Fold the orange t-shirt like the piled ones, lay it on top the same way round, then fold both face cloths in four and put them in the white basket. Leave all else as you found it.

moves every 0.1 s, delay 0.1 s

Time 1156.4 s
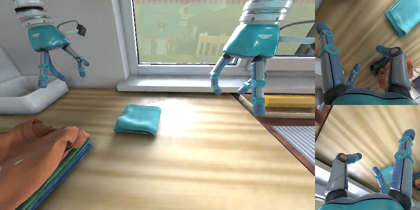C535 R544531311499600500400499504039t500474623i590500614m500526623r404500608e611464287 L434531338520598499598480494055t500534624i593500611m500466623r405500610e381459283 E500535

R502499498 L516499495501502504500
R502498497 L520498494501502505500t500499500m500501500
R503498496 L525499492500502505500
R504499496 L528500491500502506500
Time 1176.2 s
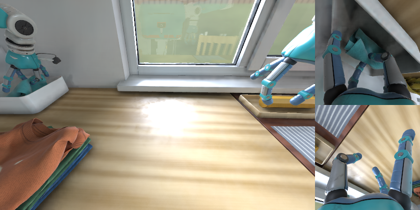C535 R565531300499600501400499504039t500474623i590500614m500526623r404500608e629461270 L373545359457590505589544489007t500511621i576500622m500490620r424500622e389470290 E500535

L508499499500500501500
L506499499
L505499499500500501500
hold
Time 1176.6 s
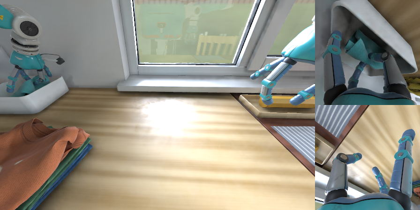C535 R565531300499600501400499504039t500474623i590500614m500526623r404500608e629461270 L376546359456590505589545489007t500511621i576500622m500490620r424500622e390470290 E500535

hold
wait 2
L498496499
L496493499501500500500
L495490499
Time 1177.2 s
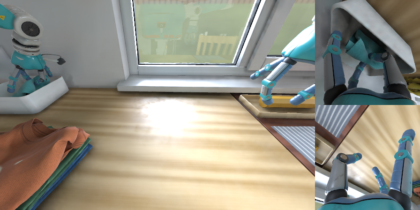C535 R565531300499600501400499504039t500474623i590500614m500526623r404500608e629461270 L376545359455589505589545489007t500511621i576500622m500490620r424500622e390470290 E500535

L493488499501500500500
L490486500502500500500
L488486500
L487487499502500500500
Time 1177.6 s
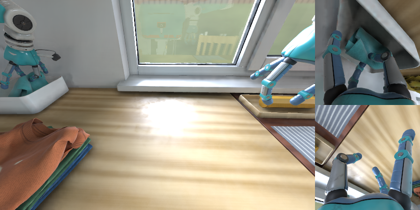C535 R565531300499600501400499504039t500474623i590500614m500526623r404500608e629461270 L373541359455589507589545490007t500511621i576500622m500490620r424500622e388467289 E500535

L487489499
L486491499502500500500
L484493500502500500500
L483494500502500500500
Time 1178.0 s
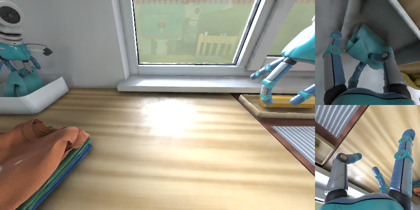C535 R565531300499600501400499504039t500474623i590500614m500526623r404500608e629461270 L367537359455589509589545491008t500511621i576500622m500490620r424500622e385465287 E500535

L482494499502500500500
L482495498502500501500
L482496499502500501500
L483497499502500500500
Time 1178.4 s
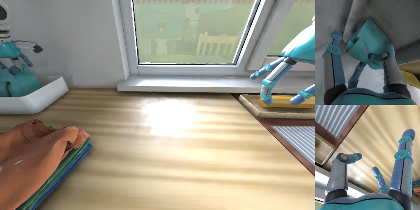C535 R565531300499600501400499504039t500474623i590500614m500526623r404500608e629461270 L359535360455589512589546492008t500511621i576500622m500490620r424500622e382465285 E500535

L485499499
L487505499501500500500
L490511500
L496514500
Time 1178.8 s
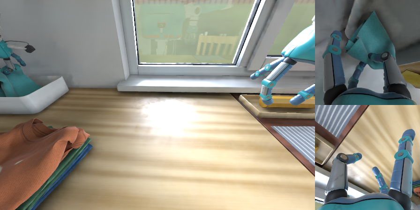C535 R565531300499600501400499504039t500474623i590500614m500526623r404500608e629461270 L352536360455588513589546493007t500511621i576500622m500490620r424500622e381466284 E500535

L503514500500500501500
L509512499499500502500
L513509499498500502500
L515507498498500502500
